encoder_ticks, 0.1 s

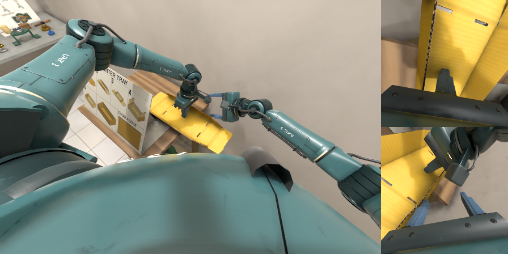R joints 52 17 -74 76 -102 31 -92, 532 98 77, 29 79 -55, 59 30 75, 76. L joints 85 30 -119 77 -86 68 -57, 485 213 15, -13 11 -99, -96 24 15, 0. Torso joints 398. Base. Head 22 56. Camera 94 25 554, 52 21 -83, 37 -93 0
2638,2241,1209,2914,882,2395,1002,76,3011,2384,693,2922,1072,2819,1394,0,398,0,0,2048,2297,2686

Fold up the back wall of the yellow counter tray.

2614,2240,1212,2929,857,2392,1117,76,2997,2378,688,2911,1071,2811,1391,0,397,0,0,2048,2297,2686
